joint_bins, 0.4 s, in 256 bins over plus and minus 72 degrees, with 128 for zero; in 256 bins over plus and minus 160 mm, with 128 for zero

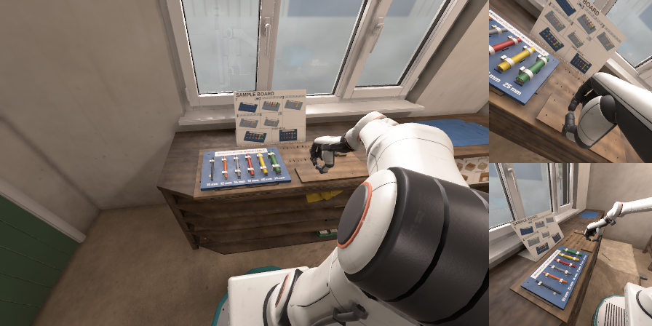R joints 39 -7 117 18 53 -71, 498 -230 86, -1 0 -100, 100 0 -1, 0, tips 25 52 154, 26 80 157, 9 64 89, -14 61 80, -31 59 73. Torso joints 284. Base. Head -7 42. Camera 24 145 578, 74 -9 -67, -12 -99 0

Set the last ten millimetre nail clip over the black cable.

104 116 139 117 116 161 0 128 128 128 128 128 128 128 128 128 128 128 128 128 128 128 128 128 128 128 128 128
